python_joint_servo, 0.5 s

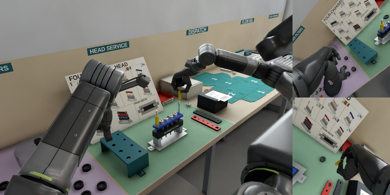R joints 100 49 -74 95 72 -75 42, 596 -219 979, 0 9 -100, 100 9 1, 2, tips 18 34 106, 18 58 108, 6 45 63, -10 42 56, -22 41 51. L joints 121 69 -80 120 88 -85 43, 443 268 1053, 0 0 -100, -99 17 0, 16, tips 17 -25 106, 17 -69 107, 6 -43 74, -10 -41 66, -22 -39 60. Torso joints 198. Base. Camera -10 476 1390, 70 -57 -43, -64 -77 -4
right.servo_j([1.743, 0.857, -1.296, 1.661, 1.252, -1.316, 0.741])
right.gripper.move(0.002)
right.move_thumb(0.018, 0.034, 0.106)
right.move_index(0.018, 0.058, 0.108)
right.move_middle(0.006, 0.045, 0.063)
right.move_ring(-0.010, 0.042, 0.056)
right.move_little(-0.022, 0.041, 0.051)
left.servo_j([2.113, 1.207, -1.394, 2.102, 1.537, -1.491, 0.749])
left.gripper.move(0.016)
left.move_thumb(0.017, -0.025, 0.106)
left.move_index(0.017, -0.069, 0.107)
left.move_middle(0.006, -0.043, 0.074)
left.move_ring(-0.010, -0.041, 0.066)
left.move_little(-0.022, -0.039, 0.060)
torso.move(0.198)
base.move(0.000, 0.000, 0.000)

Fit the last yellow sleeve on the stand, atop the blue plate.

right.servo_j([1.896, 0.754, -1.260, 1.836, 1.340, -1.506, 0.945])
right.gripper.move(0.000)
right.move_thumb(0.018, 0.038, 0.104)
right.move_index(0.020, 0.051, 0.105)
right.move_middle(0.006, 0.045, 0.062)
right.move_ring(-0.011, 0.043, 0.056)
right.move_little(-0.021, 0.041, 0.051)
left.servo_j([2.112, 1.207, -1.394, 2.102, 1.536, -1.490, 0.749])
